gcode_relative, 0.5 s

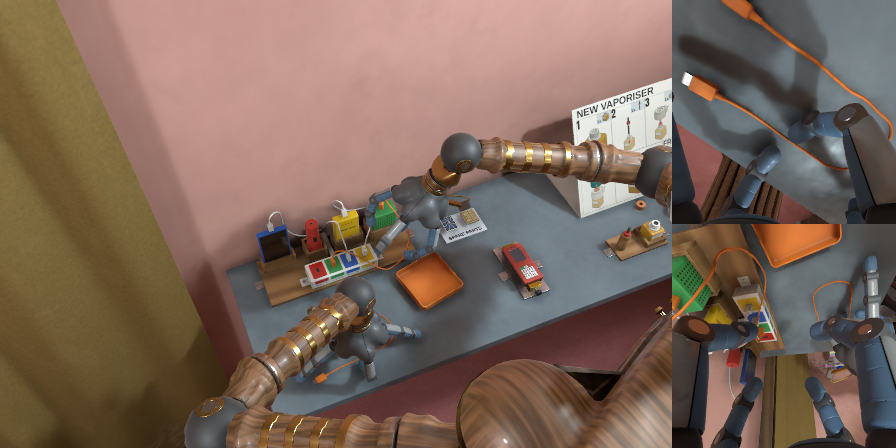R 684 19 209, 18 47 -87, -44 82 36, 90, tips 0 -55 179, 54 0 179, 0 54 179, -55 0 179. L 551 194 5, 0 0 -100, 99 -17 -1, 20, tips 0 20 163, 146 0 157, 0 -19 162, -146 0 158. Base. Camera -44 514 1425, 54 -27 -80, -51 -86 -6

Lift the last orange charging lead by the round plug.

T1 G91 G1 X0.0 Y0.0 Z0.0 A0.0 B0.0 C0.0 S90.0
T2 G91 G1 X1.0 Y-0.1 Z-4.6 A0.0 B0.0 C0.0 S20.0
